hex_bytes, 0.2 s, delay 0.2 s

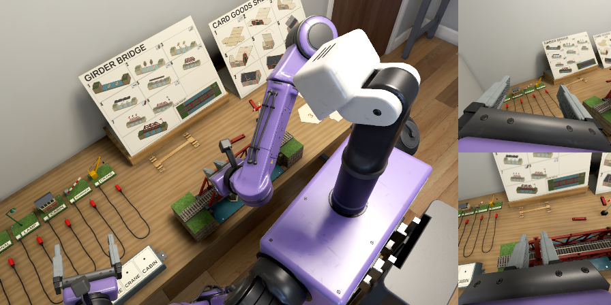R -115 776 511, -52 59 62, 77 0 64, 26. L -370 681 266, -39 9 92, 87 36 33, 94. Base. Camera 964, -7 81 59, 100 9 0

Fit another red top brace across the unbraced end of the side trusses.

800800800800800800B9980080080080080080000080080079B
